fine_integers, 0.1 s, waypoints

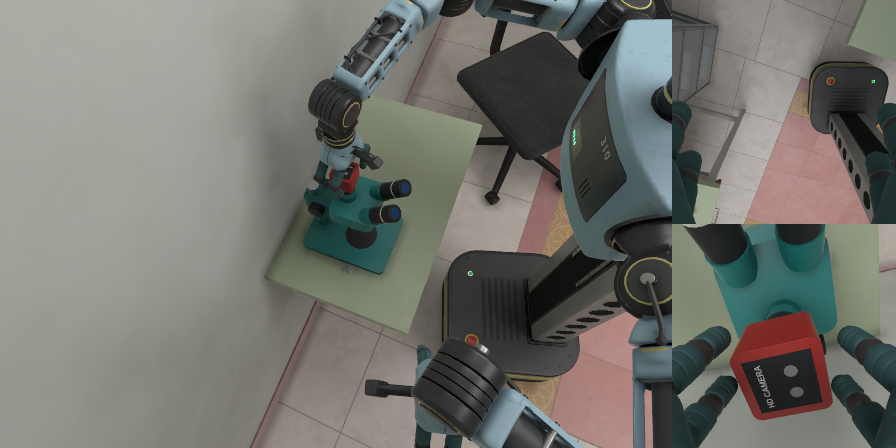R 530 -43 314, 1 -1 -100, 50 86 0, 66, tips 19 -41 131, 19 41 131, -19 41 131, -19 -41 131. L 353 390 446, 0 0 -100, 0 -100 0, 112, tips 19 66 131, 19 -66 131, -19 -66 131, -19 66 131. Base. Camera 421 436 1124, 13 -41 -90, -99 -10 -10
52994,-4288,31420,8159,30201,-75,6613,1874,-4090,13139,1857,4143,13082,-1857,4107,13101,-1857,-4070,13081,35315,39000,44595,31396,-2,-39,11170,1858,6611,13104,1857,-6610,13103,-1857,-6610,13103,-1857,6615,13101,0,0,0

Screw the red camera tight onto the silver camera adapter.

52983,-4272,31359,-3924,31067,-17,6623,1873,-4083,13144,1857,4128,13087,-1857,4115,13105,-1857,-4078,13074,35298,38969,44580,31406,-3,-19,11170,1858,6611,13104,1857,-6610,13103,-1857,-6609,13103,-1857,6615,13101,3,39,7
